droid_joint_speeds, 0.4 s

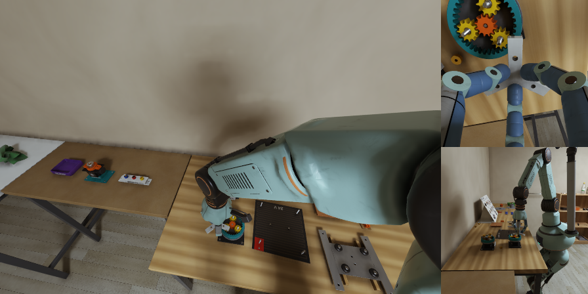R joints -37 7 125 -9 41 -83, 280 221 121, 0 0 -100, -59 81 0, 14, tips 0 -14 146, 13 8 146, -13 8 146. Torso joints 215. Base. Camera 59 210 669, 74 0 -68, 0 -100 0

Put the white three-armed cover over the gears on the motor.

[0.31, -0.08, 0.12, 0.07, -0.08, 0.09, 1.00, 0.000, 0.000, 0.000, 0.000, 0.000, 0.000, 0.000, 0.000, 0.000, 0.000, 0.000, 0.000, 0.000]
